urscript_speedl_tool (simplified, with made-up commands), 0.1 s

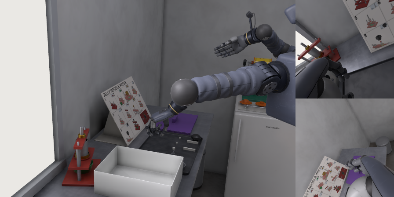R 358 207 1539, -92 38 -6, 6 30 95, 96, tips 15 -12 123, 21 106 124, 4 106 125, -13 107 122, -28 104 102. L 63 580 1323, -9 100 1, 100 9 -4, 31, tips 15 -24 124, 24 -70 125, 6 -70 125, -10 -40 66, -22 -39 59. Base. Camera 711, 1 30 95, 100 -4 0

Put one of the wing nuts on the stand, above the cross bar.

right: speedl(in_tool([0.000, 0.000, 0.000, 0.00, 0.00, 0.00]), a=5)
right: rq_move(0)
right: set_thumb([0.000, 0.000, 0.000])
right: set_index([0.000, 0.000, 0.000])
right: set_middle([0.000, 0.000, 0.000])
right: set_ring([0.000, 0.000, 0.000])
right: set_little([0.000, 0.000, 0.000])
left: speedl(in_tool([0.087, 0.180, 0.127, -0.25, -0.09, -0.07]), a=5)
left: rq_move(174)
left: set_thumb([0.000, 0.000, 0.000])
left: set_index([0.000, 0.000, 0.000])
left: set_middle([0.000, 0.000, 0.000])
left: set_ring([0.000, 0.000, 0.000])
left: set_little([0.000, 0.000, 0.000])
set_base([0.000, 0.000, 0.00])
